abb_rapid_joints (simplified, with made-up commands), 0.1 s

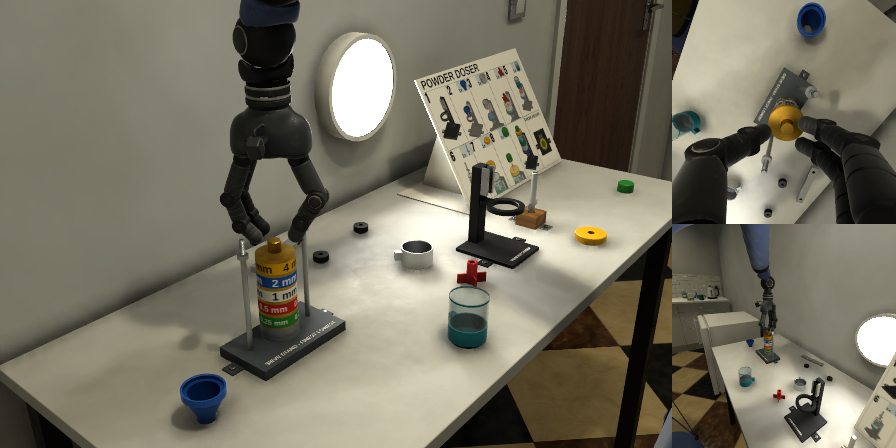R joints 119 15 -117 100 -67 24 139, 749 24 188, 0 0 -100, 82 57 0, 32, tips 0 -28 176, 15 27 178, -15 26 177. Torso joints 619. Base. Camera -2 564 604, 69 -60 -41, -66 -75 -2
MoveAbsJ [119.1,15.0,-116.5,100.4,-66.9,24.1,139.1], v10, fine, tool0;
g_MoveTo 32.4;
Set_thumb [0.0,-28.1,176.2];
Set_index [15.2,27.3,177.8];
Set_middle [-15.2,26.2,177.4];
Set_torso [619.0];
Set_base [0.0,0.0,0.0];

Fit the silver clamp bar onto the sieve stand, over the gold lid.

MoveAbsJ [121.9,15.2,-117.5,98.2,-67.4,27.7,125.1], v300, fine, tool0;
g_MoveTo 37.4;
Set_thumb [0.0,-30.6,176.2];
Set_index [15.2,28.9,177.7];
Set_middle [-15.2,29.2,177.4];
